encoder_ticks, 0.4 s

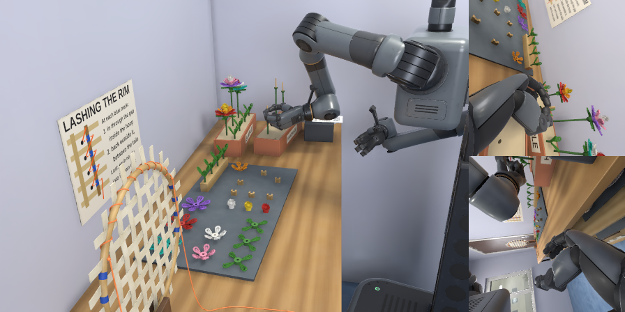R joints -43 15 -10 111 -75 83 -160, 217 -57 941, -34 83 44, 64 55 -53, 50, tips 17 13 124, 27 79 125, 6 80 125, -16 80 121. L joints 108 13 -118 95 -138 96 72, 579 4 1011, 97 -22 6, -22 -88 41, 0, tips 17 -37 108, 24 -50 110, 6 -44 68, -13 -42 60. Torso joints 683. Base. Camera -25 1328 1491, 45 -79 -41, -88 -47 -5
1555,2222,1933,3309,1191,2987,225,50,17,13,124,27,79,125,6,80,125,-16,80,121,3279,2193,705,3134,475,3138,2870,0,17,-37,108,24,-50,110,6,-44,68,-13,-42,60,683,0,0,2048

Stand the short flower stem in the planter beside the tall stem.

1555,2222,1933,3309,1191,2988,225,50,17,13,124,27,79,125,6,81,125,-16,80,121,3275,2189,703,3129,473,3137,2872,0,19,-40,107,24,-45,106,6,-44,68,-14,-42,61,683,0,0,2048
